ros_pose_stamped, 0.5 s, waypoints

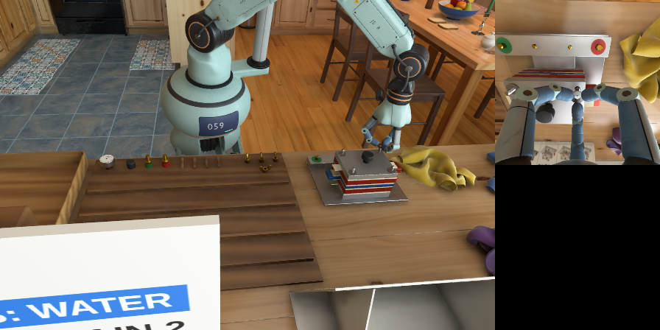R 460 352 119, 0 0 -100, 70 72 0, 15, tips 0 -15 133, 12 8 133, -14 8 132. Base. Camera 1040 -329 681, -70 32 -63, 38 92 5
pose: {position: {x: 0.4600, y: 0.3521, z: 0.1189}, orientation: {x: -0.375, y: -0.927, z: -0.001, w: 0.001}}
gripper: {position: 0.0151}
thumb: {thumb_x: 0.0000, thumb_y: -0.0154, thumb_z: 0.1327}
index: {index_x: 0.0125, index_y: 0.0080, index_z: 0.1329}
middle: {middle_x: -0.0142, middle_y: 0.0082, middle_z: 0.1320}
base: {forward: 0.0000, left: 0.0000, turn_left: 0.000}

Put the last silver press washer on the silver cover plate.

pose: {position: {x: 0.4610, y: 0.3515, z: 0.1095}, orientation: {x: -0.375, y: -0.927, z: -0.001, w: 0.001}}
gripper: {position: 0.0005}
thumb: {thumb_x: 0.0000, thumb_y: -0.0115, thumb_z: 0.1307}
index: {index_x: 0.0099, index_y: 0.0055, index_z: 0.1312}
middle: {middle_x: -0.0104, middle_y: 0.0060, middle_z: 0.1295}
base: {forward: 0.0002, left: 0.0000, turn_left: 0.000}
